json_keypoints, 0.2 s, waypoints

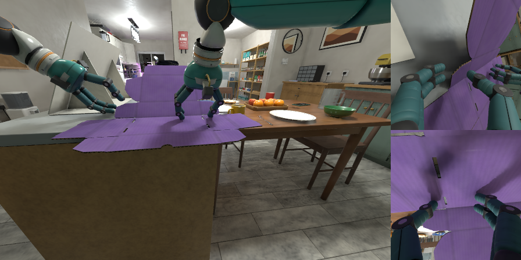R 563 -85 152, 46 5 -89, 1 100 6, 69, tips 0 -44 146, 12 43 147, -12 43 147. L 643 164 176, 26 -70 -66, -38 -71 60, 40, tips 0 30 145, 12 -28 147, -12 -28 147. Base. Camera 192 -16 253, 91 -16 -38, -17 -98 0
{"right": {"points": [507.6, -91.1, 258.5, 562.6, -129.5, 149.5, 563.2, -40.3, 155.0], "thumb": [0.0, -43.5, 145.5], "index": [11.5, 43.3, 146.6], "middle": [-11.5, 42.6, 146.5]}, "left": {"points": [612.1, 248.3, 256.1, 631.3, 142.8, 194.3, 654.5, 185.4, 158.3], "thumb": [0.0, 29.5, 145.1], "index": [11.5, -28.1, 146.9], "middle": [-11.5, -27.9, 146.6]}, "base": [0.0, 0.0, 0.000]}

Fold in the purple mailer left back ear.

{"right": {"points": [517.2, -90.4, 248.0, 561.3, -130.6, 134.4, 562.4, -40.0, 139.1], "thumb": [0.0, -43.3, 146.1], "index": [11.5, 44.1, 147.9], "middle": [-11.5, 42.6, 146.2]}, "left": {"points": [609.4, 222.1, 250.9, 629.6, 117.5, 187.9, 652.2, 160.7, 152.3], "thumb": [0.0, 29.6, 145.1], "index": [11.5, -27.9, 146.8], "middle": [-11.5, -28.3, 147.0]}}
